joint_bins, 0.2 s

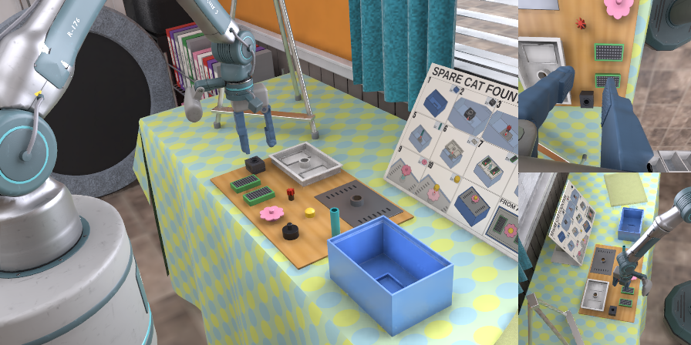R joints -26 47 97 0 36 -46, 551 252 130, -1 0 -100, -95 30 0, 46. Torso joints 247. Camera 42 -838 726, 38 79 -49, 86 -49 -13

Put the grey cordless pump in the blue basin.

118 145 104 128 135 111 131 128
